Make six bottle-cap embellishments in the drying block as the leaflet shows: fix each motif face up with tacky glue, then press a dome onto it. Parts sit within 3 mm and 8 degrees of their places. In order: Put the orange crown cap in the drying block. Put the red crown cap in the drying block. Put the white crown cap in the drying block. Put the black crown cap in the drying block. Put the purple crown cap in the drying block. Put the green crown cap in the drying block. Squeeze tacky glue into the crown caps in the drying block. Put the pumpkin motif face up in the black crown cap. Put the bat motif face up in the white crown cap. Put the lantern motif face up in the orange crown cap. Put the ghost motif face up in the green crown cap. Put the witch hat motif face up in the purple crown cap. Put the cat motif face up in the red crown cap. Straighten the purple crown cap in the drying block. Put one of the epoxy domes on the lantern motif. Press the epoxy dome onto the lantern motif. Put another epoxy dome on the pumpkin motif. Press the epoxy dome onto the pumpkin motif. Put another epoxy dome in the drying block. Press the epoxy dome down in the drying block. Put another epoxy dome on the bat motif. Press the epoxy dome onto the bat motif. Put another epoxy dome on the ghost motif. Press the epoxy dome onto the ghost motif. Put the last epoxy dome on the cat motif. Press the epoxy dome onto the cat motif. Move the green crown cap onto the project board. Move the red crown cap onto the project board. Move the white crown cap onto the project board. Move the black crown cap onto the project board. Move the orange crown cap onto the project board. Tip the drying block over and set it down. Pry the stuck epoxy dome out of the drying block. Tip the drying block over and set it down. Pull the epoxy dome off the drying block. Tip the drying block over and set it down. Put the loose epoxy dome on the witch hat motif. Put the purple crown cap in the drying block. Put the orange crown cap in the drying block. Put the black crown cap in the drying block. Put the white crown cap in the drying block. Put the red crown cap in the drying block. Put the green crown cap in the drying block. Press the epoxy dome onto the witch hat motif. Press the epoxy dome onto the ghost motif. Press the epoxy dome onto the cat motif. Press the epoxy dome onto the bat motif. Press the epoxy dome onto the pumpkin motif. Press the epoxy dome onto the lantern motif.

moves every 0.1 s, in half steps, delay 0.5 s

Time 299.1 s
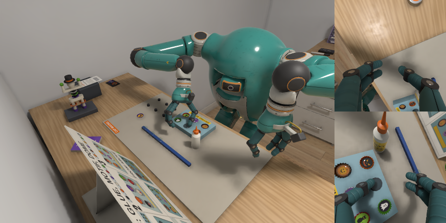C537 R507628400489587452410471467064t500459641i512540642m488540642e461588481 L566611347500600500404500473034t500526646i512475647m488475647e640563345

R500502500t500499500
hold
hold
R499504501
R497504500
R497504500503498500500
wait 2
Rt500498501
hold
R497504503500500503500
R497506503
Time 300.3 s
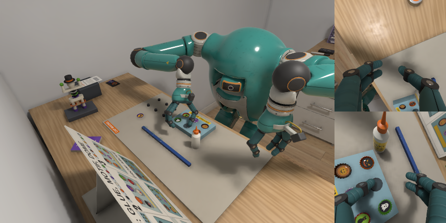C537 R507628400490587453410472466064t500459640i512540642m488540642e461588481 L566611347500600500404500473034t500526646i512475647m488475647e640563345

R497508503500500503500
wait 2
R494510503
R494514503
hold
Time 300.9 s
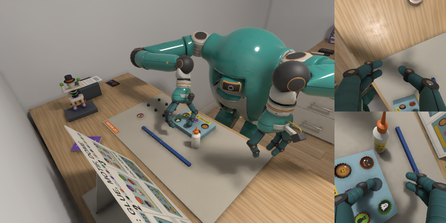C537 R507628400490587452410471466065t500459641i512540642m488540642e461588481 L566611347500600500404500473034t500526646i512475647m488475647e640563345

hold
hold
R494516503502500504500
R492520503
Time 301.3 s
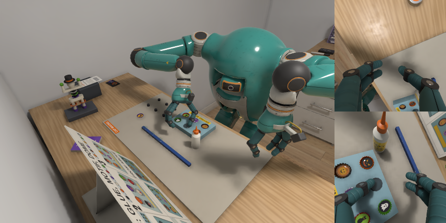C537 R506628400490587452410471466065t500459641i512540642m488540642e461588482 L566611347500600500404500473034t500526646i512475647m488475647e640563345

hold
R493520502503500506500t500497502
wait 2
R492518503
R493516502502500507500t500496502
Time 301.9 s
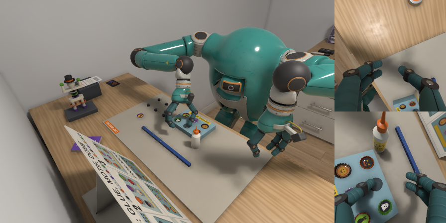C537 R507628400491587452410472467064t500459640i512540642m488540642e461589482 L566611347500600500404500473034t500526646i512475647m488475647e640563345

hold
hold
R493512504
R493508504
hold
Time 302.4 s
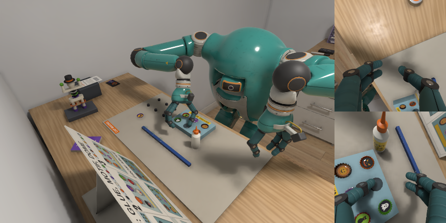C537 R506628400491587452410472466064t500459641i512540642m488540642e461589482 L566611347500600500404500473034t500526646i512475647m488475647e640563345

Rt500497501
R496510504
hold
R496510504t500498500
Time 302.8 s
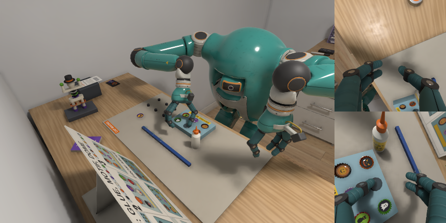C537 R506628400490587453410471467066t500458642i512540642m488540642e461588482 L566611347500600500404500473034t500526646i512475647m488475647e640563345

R496508504
R496504504t500499500
R496504504502498504500t500499500
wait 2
R499502501t500501500
hold
R499500501
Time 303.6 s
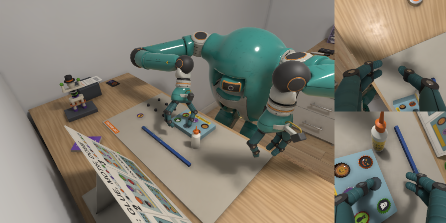C537 R506628400489587453410470467066t500457641i512540642m488540642e461588481 L566611347500600500404500473034t500526646i512475647m488475647e640563345

R499498501t500501499
Rt500502499
R499498499
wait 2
R500494500
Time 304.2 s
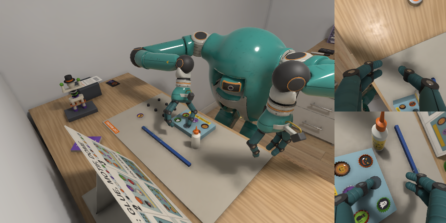C537 R506628401488587453411470466067t500457641i512540642m488540642e461588481 L566611347500600500404500473034t500526646i512475647m488475647e640563345

R500490500
R500494500503500500500
R501500499510500498500
R500502497517498497500
R498504496523498496500
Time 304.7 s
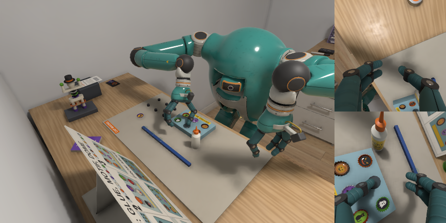C537 R505627401488587453411469466065t500459640i512540642m488540642e461587481 L566611347500600500404500473034t500526646i512475647m488475647e640563345

R498506496527498495500
R498506496528498493500
R500506497528498493500
R501504496530498495500
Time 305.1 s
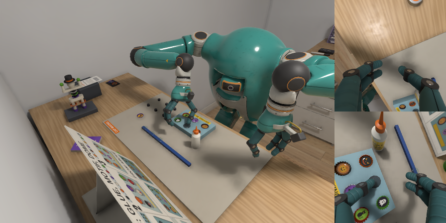C537 R506626401489590457411472464065t500459640i512540642m488540642e461586480 L566611347500600500404500473034t500526646i512475647m488475647e640563345

R500504494527498495500
R498506496524500495500
R499504499520500497500
R499502499513498498500
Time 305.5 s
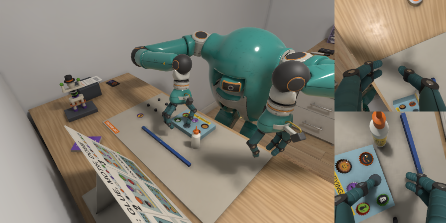C537 R505628400494597478411485458065t500459640i512540642m488540642e465584472 L566611347500600500404500473034t500526646i512475647m488475647e640563345

R501506499
R500508500
R500506500
hold
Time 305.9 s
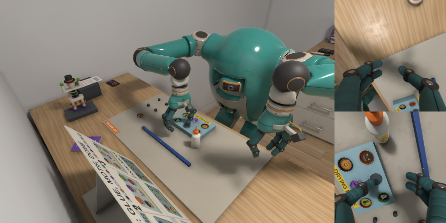C537 R505629400498600497410497456065t500459640i512540642m488540642e468583465 L566611347500600500404500473034t500526646i512475647m488475647e640563345

hold
R500502500500502500500
R500504500
R500504500
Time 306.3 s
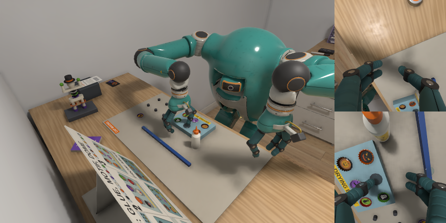C537 R505630400498600499411498455065t500459640i512540642m488540642e469583464 L566611347500600500404500473034t500526646i512475647m488475647e640563345

R500504500
hold
hold
hold
R499504501504500493500
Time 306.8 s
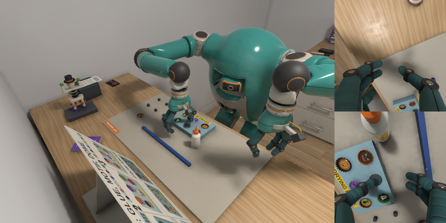C537 R505630400498600499410498456065t500459640i512540642m488540642e469584464 L566611347500600500404500473034t500526646i512475647m488475647e640563345

R497506500508500486500
R497506500509500484500
R497506500508498486500
R500504500504500490500
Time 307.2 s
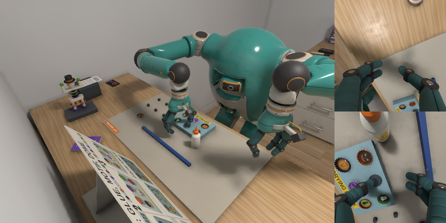C537 R506631400498600499410498456065t500459640i512540642m488540642e469584464 L566611347500600500404500473034t500526646i512475647m488475647e640563345

R500502500501500496500
R500502500
R500504500
hold
